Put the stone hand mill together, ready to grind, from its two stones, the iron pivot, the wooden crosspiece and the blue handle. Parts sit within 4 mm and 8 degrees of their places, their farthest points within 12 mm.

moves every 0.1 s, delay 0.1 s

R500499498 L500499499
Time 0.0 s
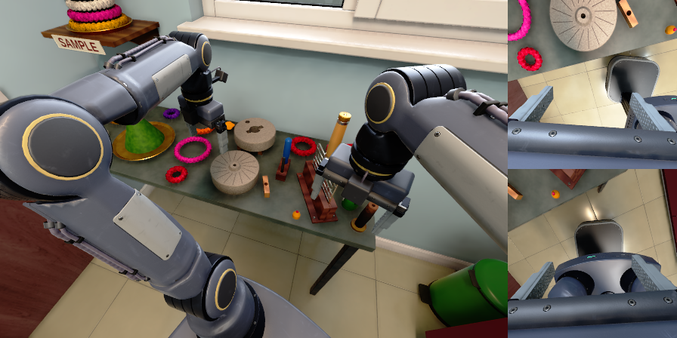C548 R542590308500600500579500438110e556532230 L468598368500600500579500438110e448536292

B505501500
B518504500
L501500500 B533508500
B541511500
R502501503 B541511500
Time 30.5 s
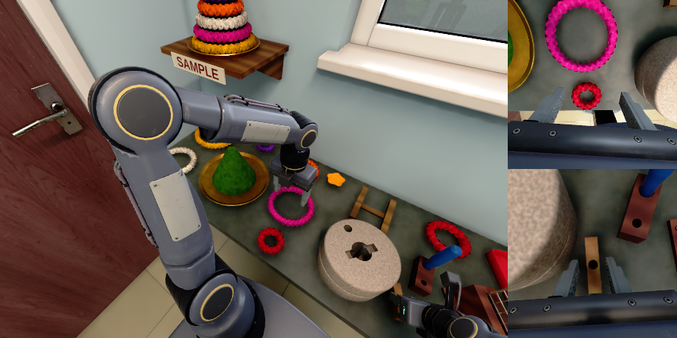C548 R597664285511588546597500477038e590540228 L527631345506600495578493438079e463537313

R499507499
R499501499
hold
hold
R500499499500500500462
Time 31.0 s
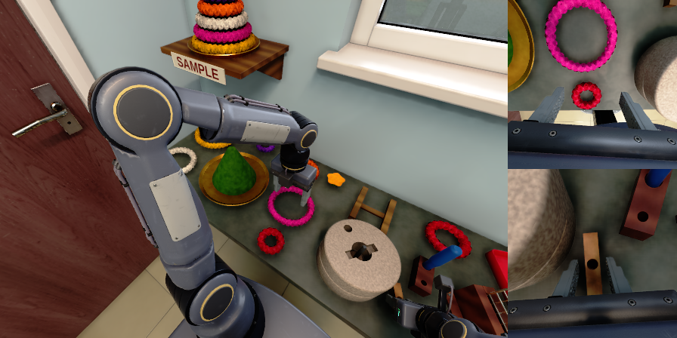C548 R597668285511588547597500477038e594543231 L526631345506600495578493438079e463537313

hold
hold
hold
hold
hold
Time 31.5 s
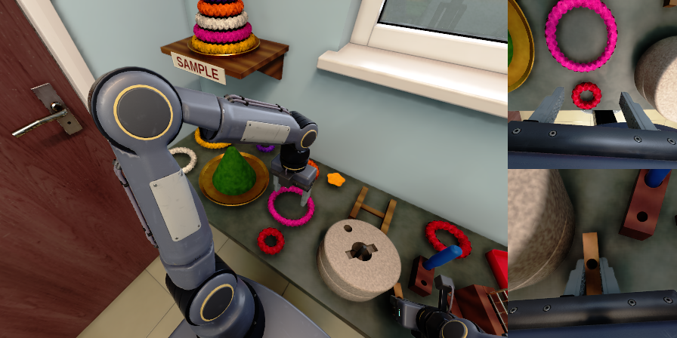C548 R597668285511588547597500477019e594542231 L527631345506600495578493438079e463537313

hold
Re495499505
Re491497509
Re490497511
Re490497512
Re489497512
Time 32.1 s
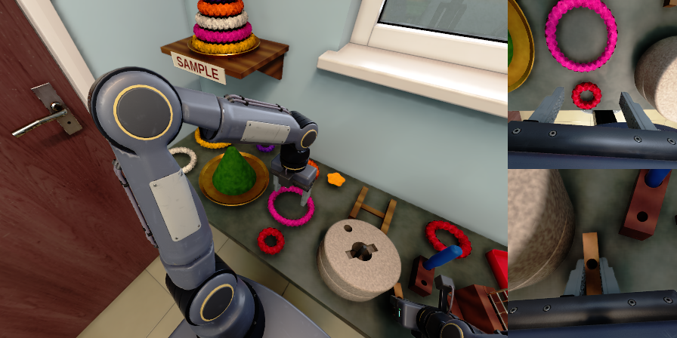C548 R597668285510588547597500477019e591541234 L527631345506600495578493438079e463537313

Re488497513
Re487498514
Re485498516
R499497500
R499491500e490495494
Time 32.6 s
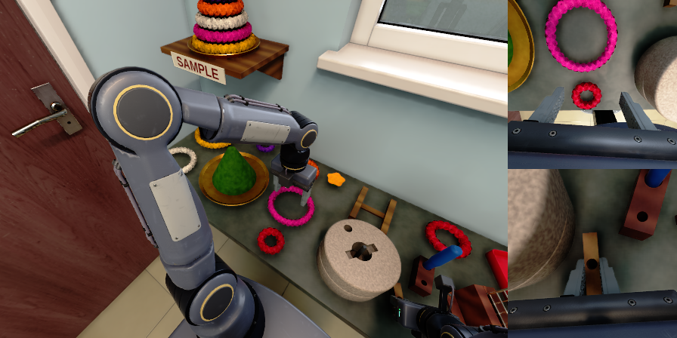C548 R597667285510588546597500477019e585540241 L527631345506600495578493438079e463537313

R500483499500502500500e491491475
R501472498500504500500
R503464497500508499500
R504461496500512499500
R503462497500515500500e486499448
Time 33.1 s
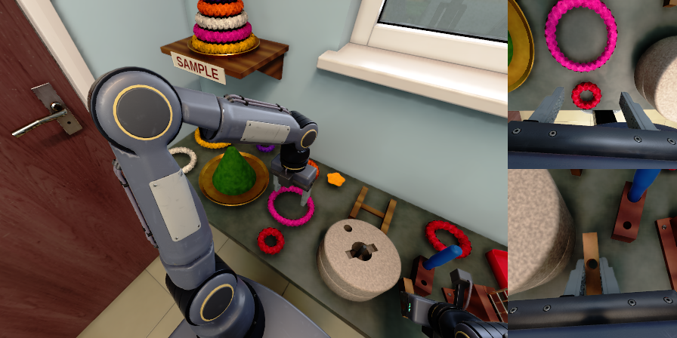C548 R598654285515588545595500469019e578535224 L526631345506600495578493438079e463537313

R501463500500518501500
R499463503500519500500
R493462508500519500500
R487463513500519500500
R480464520500519500500
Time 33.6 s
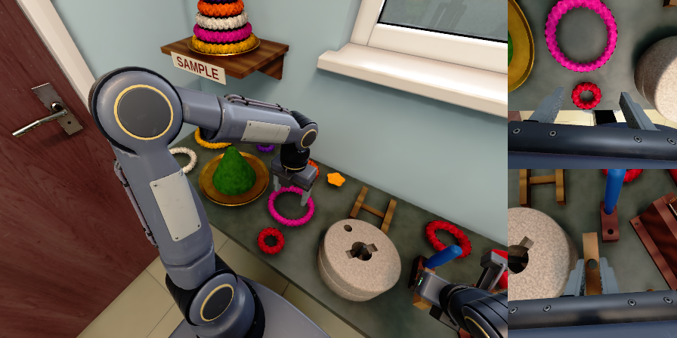C548 R597634287528588538580500440019e577537201 L527631345506600495578493438079e463537313

R475467524500519499500
R473472525500519500500
R473477525500518500500
R473484524500518500500
R474493522500518500500
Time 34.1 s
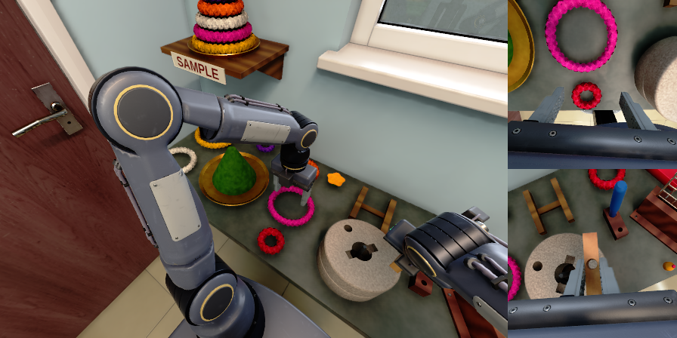C548 R583619301541588524552499414019e569533217 L527631345506600495578493438079e463537313

R476503520501519500500e468496540
R479511517501517500500
R485518512500513500500
R490522507500509500500
R495520503
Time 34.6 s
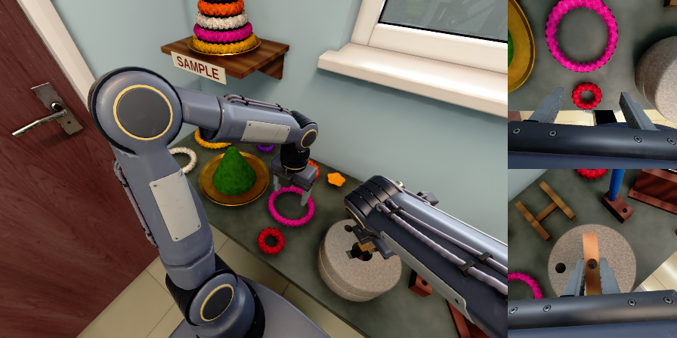C548 R573624309546588513527499404019e556532233 L527631345506600495578493438079e463537312

R498514499
R500506498
hold
R500500499
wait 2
R500500499
